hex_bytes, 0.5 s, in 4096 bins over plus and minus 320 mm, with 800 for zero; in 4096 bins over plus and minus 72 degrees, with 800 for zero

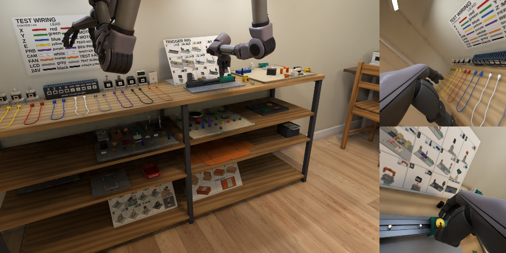R 178 321 1543, 1 100 0, 18 0 98, 30, tips 15 25 124, 22 69 125, 5 70 126, -12 42 58, -28 40 52. L -462 96 1127, -25 97 -4, 97 25 -7, 96, tips 15 12 123, 26 -105 124, 5 -106 125, -16 -106 122, -40 -102 103. Base. Camera 1236, -2 39 92, 100 5 0

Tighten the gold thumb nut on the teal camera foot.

7F37FA80F804803184A997FF7F78008028068008008008008017FC81E8037F6823800800800800800800000800800800800800800800800800800800800800800800800800800
